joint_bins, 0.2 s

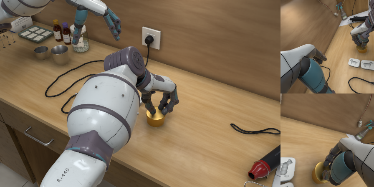R joints 104 21 -78 87 -139 73 -121, 862 73 60, 1 1 -100, 99 15 1, 13, tips 22 41 152, 30 74 154, 6 75 154. L joints 77 53 -25 122 51 -97 40, 701 302 223, 0 0 -100, -100 0 0, 119, tips 22 14 152, 30 -130 154, 6 -130 154. Torso joints 348. Camera 649 -553 691, 18 74 -65, 97 -24 0

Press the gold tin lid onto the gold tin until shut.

127 128 127 126 127 126 128 22 128 134 126 128 124 126 128 125 127 128 128 128 127 128 128 128 255 128 128 128 128 128 128 128 128 128 128
